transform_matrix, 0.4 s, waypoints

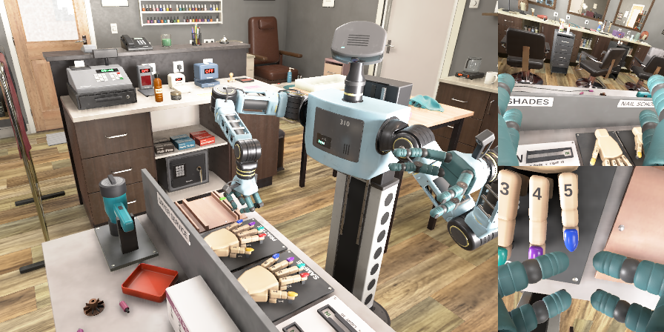R 423 -108 59, 4 -7 -100, 15 -99 8, 16, tips 19 -16 109, 19 16 109, -19 16 109, -19 -16 109. L 423 431 393, 91 -40 -7, -37 -90 24, 112, tips 19 66 131, 19 -66 131, -19 -66 131, -19 66 131. Base. Camera 1051 706 704, -57 -71 -42, -78 62 1
right matrix: 0.988 0.149 0.036 0.423 0.151 -0.986 -0.071 -0.108 0.025 0.075 -0.997 0.059; gripper: 0.016; thumb: 0.019 -0.016 0.109; index: 0.019 0.016 0.109; middle: -0.019 0.016 0.109; ring: -0.019 -0.016 0.109
left matrix: 0.157 -0.372 0.915 0.423 0.190 -0.898 -0.397 0.431 0.969 0.236 -0.071 0.393; gripper: 0.112; thumb: 0.019 0.066 0.131; index: 0.019 -0.066 0.131; middle: -0.019 -0.066 0.131; ring: -0.019 0.066 0.131
base: 0.000 0.000 0.000

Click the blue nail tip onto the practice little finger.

right matrix: 0.969 -0.005 0.246 0.428 0.004 -0.999 -0.035 -0.150 0.246 0.034 -0.969 0.099; index: 0.019 0.017 0.109; ring: -0.019 -0.015 0.109
left matrix: 0.156 -0.371 0.915 0.424 0.189 -0.898 -0.397 0.431 0.969 0.235 -0.070 0.393
base: 0.000 0.001 0.000
